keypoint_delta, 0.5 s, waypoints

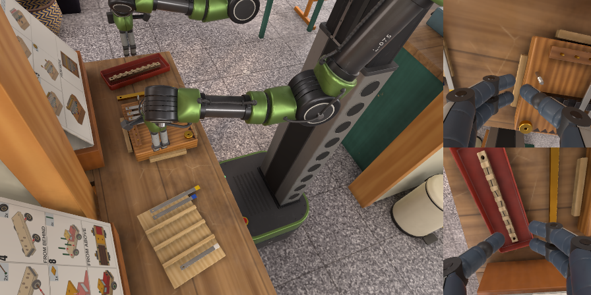R -246 661 870, 0 100 0, 38 0 -93, 28, tips 0 -23 145, 12 22 147, -12 22 147. L -105 698 510, 0 100 1, -46 -1 89, 5, tips 0 12 145, 12 -11 147, -12 -11 147. Base. Camera 808, 10 81 58, 99 -12 0

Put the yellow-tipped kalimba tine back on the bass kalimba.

R500500500498500504502500495t500500501i500500500m500500500 L548558360497499501506499496t500500500i500500500m500500500 B500500500
